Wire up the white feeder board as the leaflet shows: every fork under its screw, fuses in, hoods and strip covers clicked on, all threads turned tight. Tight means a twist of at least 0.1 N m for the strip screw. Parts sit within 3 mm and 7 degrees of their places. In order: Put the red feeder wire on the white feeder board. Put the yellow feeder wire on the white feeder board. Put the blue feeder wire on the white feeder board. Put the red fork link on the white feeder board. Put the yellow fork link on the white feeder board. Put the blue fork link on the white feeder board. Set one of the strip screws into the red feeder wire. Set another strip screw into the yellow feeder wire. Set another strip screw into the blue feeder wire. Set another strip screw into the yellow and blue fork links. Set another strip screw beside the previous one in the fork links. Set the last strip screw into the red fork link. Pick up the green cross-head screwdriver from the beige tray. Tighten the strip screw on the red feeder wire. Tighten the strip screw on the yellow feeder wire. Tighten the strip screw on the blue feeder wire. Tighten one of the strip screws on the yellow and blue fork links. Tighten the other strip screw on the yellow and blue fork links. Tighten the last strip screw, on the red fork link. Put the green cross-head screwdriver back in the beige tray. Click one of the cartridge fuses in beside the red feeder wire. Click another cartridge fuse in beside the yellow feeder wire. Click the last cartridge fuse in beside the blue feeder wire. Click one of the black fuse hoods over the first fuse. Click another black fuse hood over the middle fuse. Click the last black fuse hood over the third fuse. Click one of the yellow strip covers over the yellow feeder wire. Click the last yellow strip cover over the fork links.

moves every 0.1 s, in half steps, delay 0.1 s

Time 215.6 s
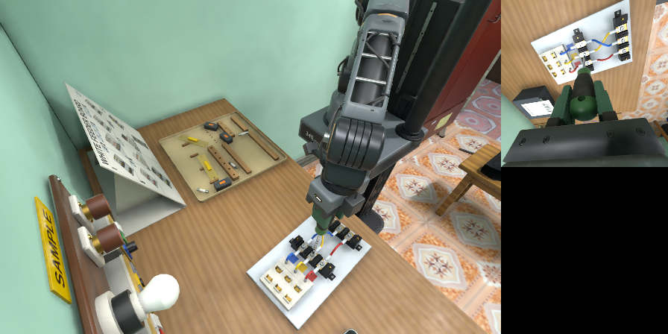C546 R543621330500600501578499563031e570543405

R500500503500378500500
R502500504500376500500
R502498504500378500500
R500498503500378500500
R498498503500378500500
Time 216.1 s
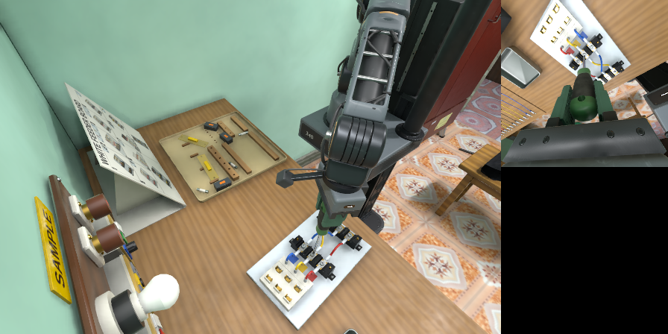C546 R543621331499600500478500597031e571542406

R498500503500376500500
R498500503500378500500
R496500502500378500500
R496500502500376500500
R497500500502378501500
